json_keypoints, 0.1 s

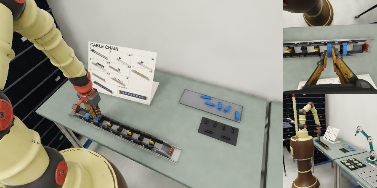R 382 181 70, 1 0 -100, 1 100 0, 15. Base. Camera 37 -313 824, 56 35 -75, 45 -89 -8
{"arm": {"points": [381.2, 180.8, 190.0, 381.7, 163.5, 70.0, 381.9, 198.6, 70.1]}, "base": [0.0, 0.0, 0.000]}

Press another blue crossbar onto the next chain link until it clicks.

{"arm": {"points": [381.3, 180.1, 186.5, 382.3, 167.6, 66.4, 382.2, 194.7, 66.6]}}
